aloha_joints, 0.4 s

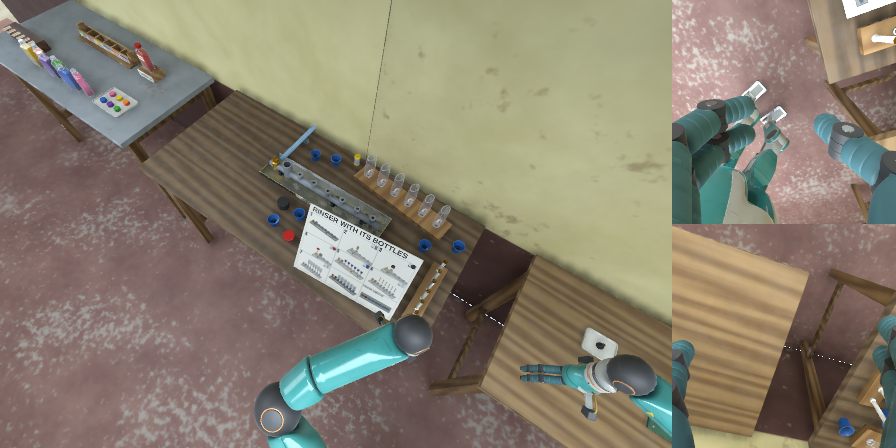R joints 113 63 -76 96 -70 97 149, 468 -171 313, 0 0 -100, 0 100 0, 126, tips 0 -75 146, 12 74 147, -12 74 147. L joints 106 76 -62 103 -69 107 13, 427 253 347, 0 1 -100, 74 -67 0, 42, tips 0 30 146, 12 -29 146, -12 -29 146. Torso joints 470. Base. Camera 273 379 1219, 47 10 -88, 25 -97 3
[1.845, 1.335, -1.088, 1.804, -1.199, 1.860, 0.223, 0.33, 0.000, 0.030, 0.146, 0.012, -0.029, 0.146, -0.012, -0.029, 0.146, 1.969, 1.106, -1.321, 1.677, -1.217, 1.694, 2.597, 1.00, 0.000, -0.075, 0.146, 0.012, 0.074, 0.147, -0.012, 0.074, 0.147, 0.470, 0.000, 0.000, 0.000]

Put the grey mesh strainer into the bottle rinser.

[1.845, 1.336, -1.088, 1.804, -1.199, 1.860, 0.222, 0.33, 0.000, 0.030, 0.146, 0.012, -0.029, 0.146, -0.012, -0.029, 0.146, 1.970, 1.105, -1.321, 1.677, -1.217, 1.695, 2.598, 1.00, 0.000, -0.075, 0.146, 0.012, 0.074, 0.147, -0.012, 0.074, 0.147, 0.470, 0.006, 0.036, -0.045]
